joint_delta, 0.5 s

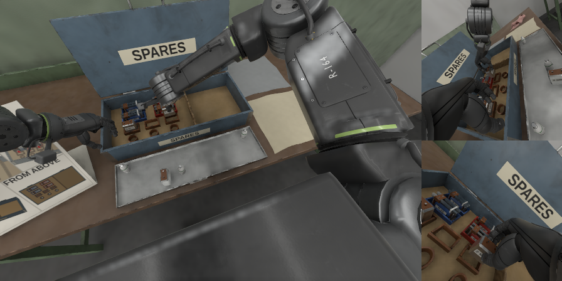R joints 108 14 -126 99 54 -57 104, 570 -16 101, 8 1 -100, 100 -1 8, 20, tips 13 24 104, 20 56 105, 6 56 105, -9 35 48, -18 34 43. L joints 114 68 -122 124 92 -36 -1, 454 180 150, 4 -5 -100, -58 81 -7, 38, tips 13 -14 104, 20 -64 105, 5 -65 106, -8 -34 55, -18 -33 50. Torso joints 685. Base. Head -20 58. Camera 119 -22 540, 50 -18 -85, -34 -94 0

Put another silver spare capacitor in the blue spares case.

R491505499499491510500485t502520493i499490497m499489496r500500500l500500500 L482459515541642485277501t500500500i500500500m500500500r500500500l500500500 T498 B500500500
